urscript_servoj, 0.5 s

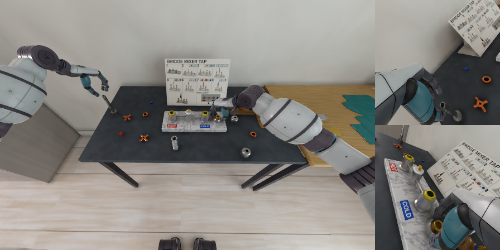R joints 67 49 -51 106 57 -59 6, 724 -176 836, 2 1 -100, 77 63 2, 35, tips 22 27 153, 34 82 155, 9 82 155. L joints 65 58 -23 88 70 -71 -11, 784 503 975, 1 0 -100, -93 36 -1, 34, tips 21 -31 153, 34 -85 155, 9 -85 154. Torso joints 456. Base. Head 1 52. Camera 204 1 1407, 62 1 -78, 2 -100 0
servoj([1.1690, 0.8504, -0.8850, 1.8417, 0.9998, -1.0250, 0.1013]) # right
rq_move(180) # right
set_thumb([0.022, 0.027, 0.153]) # right
set_index([0.034, 0.082, 0.155]) # right
set_middle([0.009, 0.082, 0.155]) # right
servoj([1.1272, 1.0169, -0.3996, 1.5382, 1.2278, -1.2437, -0.1854]) # left
rq_move(182) # left
set_thumb([0.021, -0.031, 0.153]) # left
set_index([0.034, -0.085, 0.155]) # left
set_middle([0.009, -0.085, 0.154]) # left
set_torso([0.456])
set_base([0.000, 0.000, 0.0000])
set_head([0.0168, 0.9006])

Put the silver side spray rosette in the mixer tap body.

servoj([1.1683, 0.8499, -0.8855, 1.8407, 0.9991, -1.0244, 0.1008]) # right
rq_move(160) # right
set_thumb([0.021, 0.021, 0.153]) # right
set_index([0.034, 0.090, 0.155]) # right
set_middle([0.009, 0.089, 0.155]) # right
set_thumb([0.022, -0.031, 0.153]) # left
set_index([0.033, -0.085, 0.155]) # left
set_base([0.000, 0.000, 0.0001])
